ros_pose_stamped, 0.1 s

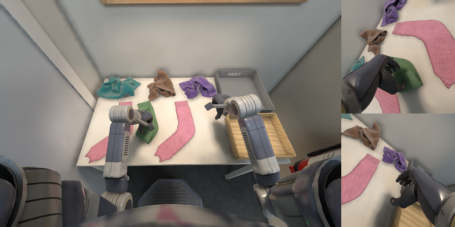R 465 -219 944, 0 0 -100, 100 1 0, 50, tips 15 14 125, 21 79 126, 4 79 125, -13 80 122, -27 82 110. L 415 127 866, -17 10 -98, -87 45 20, 45, tips 15 -17 124, 21 -76 126, 4 -77 125, -13 -77 122, -28 -79 109. Base. Head 0 58. Camera 102 -1 1509, 53 0 -85, 0 -100 0
right_pose: {position: {x: 0.4654, y: -0.2194, z: 0.9437}, orientation: {x: 0.703, y: 0.711, z: 0.002, w: 0.001}}
right_gripper: {position: 0.0505}
right_thumb: {thumb_x: 0.0146, thumb_y: 0.0139, thumb_z: 0.1247}
right_index: {index_x: 0.0214, index_y: 0.0793, index_z: 0.1258}
right_middle: {middle_x: 0.0043, middle_y: 0.0794, middle_z: 0.1252}
right_ring: {ring_x: -0.0126, ring_y: 0.0797, ring_z: 0.1218}
right_little: {little_x: -0.0274, little_y: 0.0816, little_z: 0.1097}
left_pose: {position: {x: 0.4152, y: 0.1266, z: 0.8663}, orientation: {x: 0.519, y: -0.849, z: -0.087, w: 0.047}}
left_gripper: {position: 0.0451}
left_thumb: {thumb_x: 0.0148, thumb_y: -0.0167, thumb_z: 0.1244}
left_index: {index_x: 0.0211, index_y: -0.0765, index_z: 0.1256}
left_middle: {middle_x: 0.0038, middle_y: -0.0771, middle_z: 0.1251}
left_ring: {ring_x: -0.0129, ring_y: -0.0768, ring_z: 0.1217}
left_little: {little_x: -0.0279, little_y: -0.0788, little_z: 0.1094}
base: {forward: 0.0000, left: 0.0000, turn_left: 0.000}
head: {pan: -0.001, tilt: 1.012}

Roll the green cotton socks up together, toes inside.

right_pose: {position: {x: 0.4656, y: -0.2191, z: 0.9437}, orientation: {x: 0.702, y: 0.712, z: 0.002, w: 0.002}}
right_gripper: {position: 0.0501}
right_thumb: {thumb_x: 0.0146, thumb_y: 0.0140, thumb_z: 0.1247}
right_index: {index_x: 0.0214, index_y: 0.0794, index_z: 0.1258}
right_middle: {middle_x: 0.0044, middle_y: 0.0795, middle_z: 0.1251}
right_ring: {ring_x: -0.0126, ring_y: 0.0797, ring_z: 0.1217}
right_little: {little_x: -0.0273, little_y: 0.0818, little_z: 0.1097}
left_pose: {position: {x: 0.4072, y: 0.1340, z: 0.8660}, orientation: {x: 0.525, y: -0.851, z: -0.025, w: 0.012}}
left_gripper: {position: 0.0453}
left_thumb: {thumb_x: 0.0149, thumb_y: -0.0165, thumb_z: 0.1244}
left_middle: {middle_x: 0.0038, middle_y: -0.0768, middle_z: 0.1250}
left_ring: {ring_x: -0.0128, ring_y: -0.0762, ring_z: 0.1216}
left_little: {little_x: -0.0278, little_y: -0.0785, little_z: 0.1094}
